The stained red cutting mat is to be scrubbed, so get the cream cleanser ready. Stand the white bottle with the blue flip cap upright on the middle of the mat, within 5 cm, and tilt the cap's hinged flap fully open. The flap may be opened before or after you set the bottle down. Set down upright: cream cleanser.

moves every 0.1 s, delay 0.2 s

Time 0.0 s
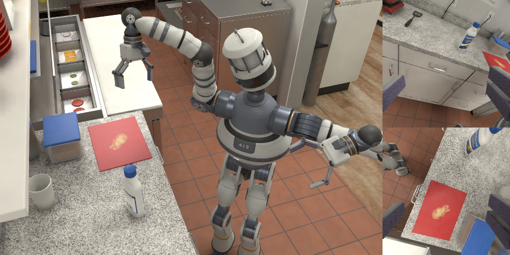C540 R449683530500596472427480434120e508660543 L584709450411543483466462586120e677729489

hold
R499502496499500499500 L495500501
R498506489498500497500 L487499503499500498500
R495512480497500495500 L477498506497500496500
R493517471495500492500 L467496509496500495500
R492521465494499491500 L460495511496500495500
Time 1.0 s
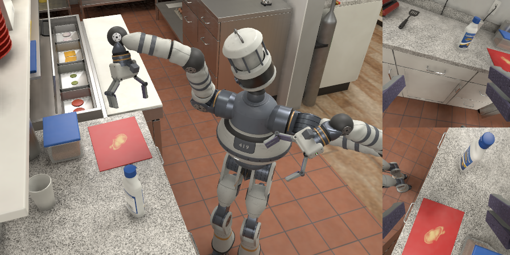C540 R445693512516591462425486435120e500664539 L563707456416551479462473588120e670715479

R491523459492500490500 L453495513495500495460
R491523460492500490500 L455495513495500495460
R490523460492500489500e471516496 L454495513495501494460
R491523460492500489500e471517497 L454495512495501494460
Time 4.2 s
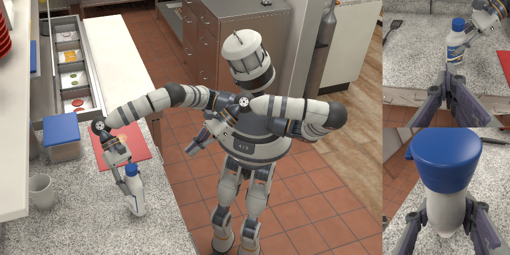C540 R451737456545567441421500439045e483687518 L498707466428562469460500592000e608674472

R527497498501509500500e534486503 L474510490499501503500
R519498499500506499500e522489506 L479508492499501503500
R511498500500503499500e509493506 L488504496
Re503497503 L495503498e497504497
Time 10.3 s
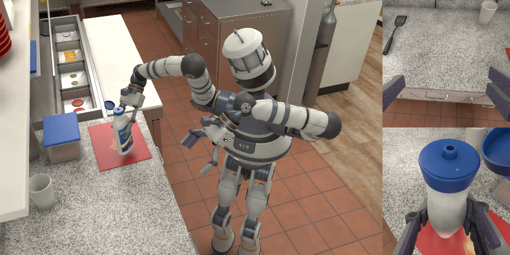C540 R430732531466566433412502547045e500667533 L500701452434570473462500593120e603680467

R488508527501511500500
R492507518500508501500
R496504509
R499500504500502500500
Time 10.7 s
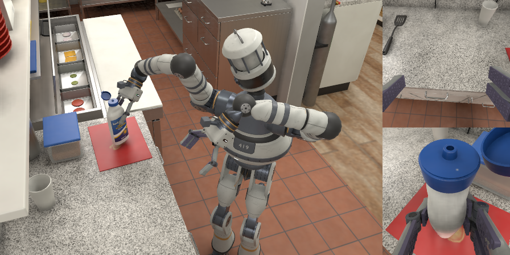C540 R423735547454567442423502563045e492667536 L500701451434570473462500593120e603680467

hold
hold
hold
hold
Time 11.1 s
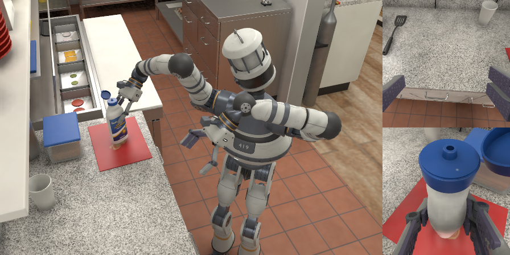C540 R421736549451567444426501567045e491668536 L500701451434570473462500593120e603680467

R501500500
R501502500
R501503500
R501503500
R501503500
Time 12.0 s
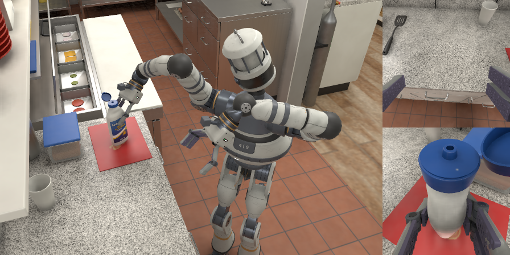C540 R422738549451566444425501567045e489668536 L500701451434570473462500593120e603680467

hold
hold
hold
hold
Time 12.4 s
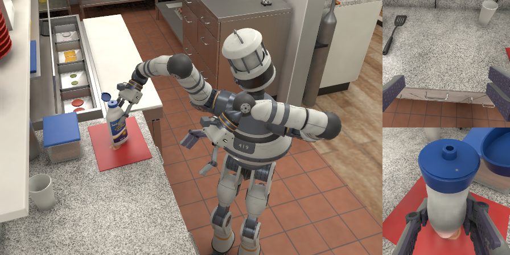C540 R421738549451567444425501567045e490668536 L500701451434570473462500593120e603680467

R500500500500500500540
R500500501500500500540
R501500501500500500540
R500500501500500500540
R500500500500500500533
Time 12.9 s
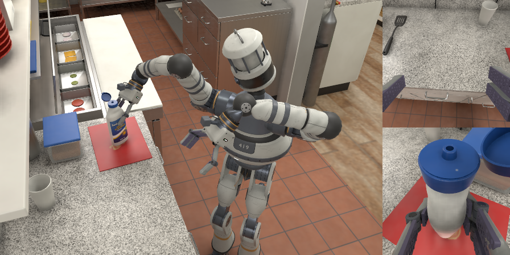C540 R422738549451567444425501567045e489668536 L500701451434570473462500593120e603680467

hold
hold
hold
R503498503
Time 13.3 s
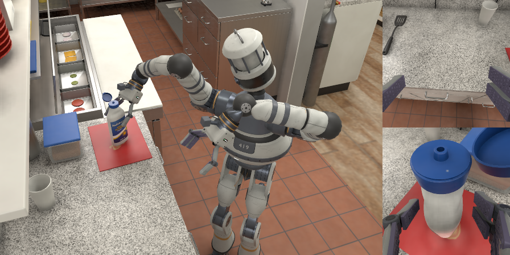C540 R422738549451567444425501567089e489668536 L500701451434570473462500593120e603680467

R507493507
R512487514e505497503
R517482520500499500503e504498500
R521478525500499500516e502499499
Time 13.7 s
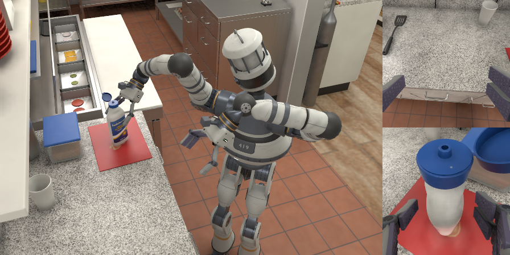C540 R423737550451567444426501567089e490667537 L500701451434570473462500593120e603680467

R523475528e501497505
R523477527500500500527e506493509
R521479525e509490514
R518482520500499499504
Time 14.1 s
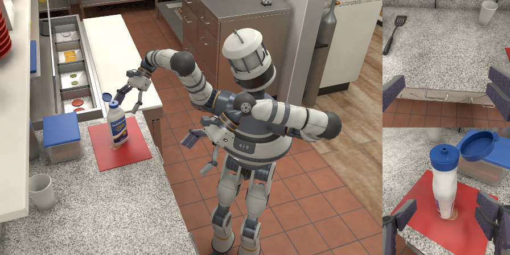C540 R432728560451567444425501567101e492666538 L500701451434570473462500593120e603680467

R512487514
R507493509
R502497503500500500500
hold
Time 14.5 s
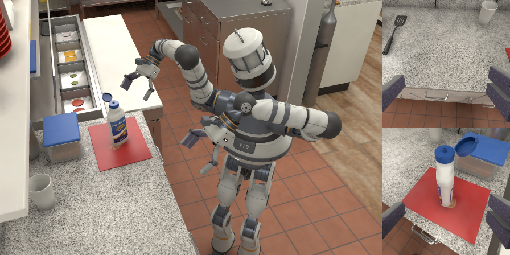C540 R439720569451567444425501566120e496663543 L501701452434570473462500593120e603680467

R500500500
hold
hold
hold
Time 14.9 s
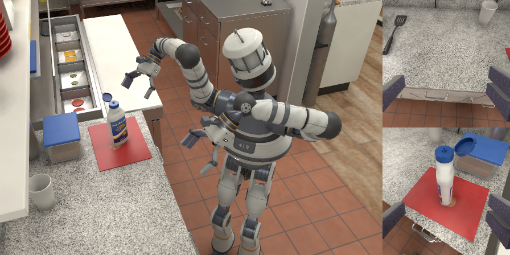C540 R440720570451567444425501566120e496662544 L500701451434570473462500593120e603680467

hold
hold
hold
hold
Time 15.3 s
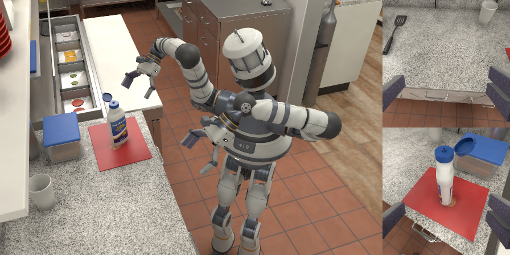C540 R440719570451567444425501566120e496662544 L500701451434570473462500593120e603680467

hold
hold
hold
hold
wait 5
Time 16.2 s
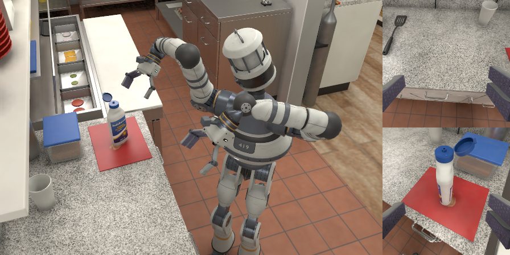C540 R440719570451567444425501566120e496662544 L500701451434570473462500593120e603680467

done
